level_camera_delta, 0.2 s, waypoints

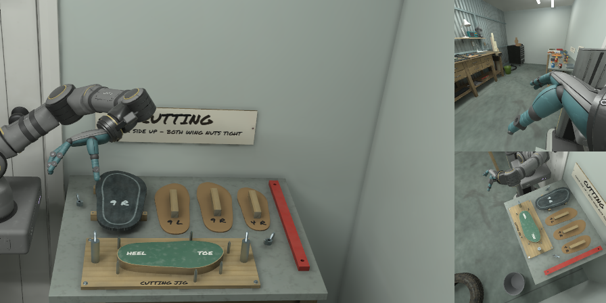R -265 738 1212, -8 67 -74, -99 -14 -2, 81, tips 13 -10 103, 18 89 104, 3 90 105. Base. Camera 1095, 4 48 88, 100 -9 0

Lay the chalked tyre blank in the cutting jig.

R537577507541470519500
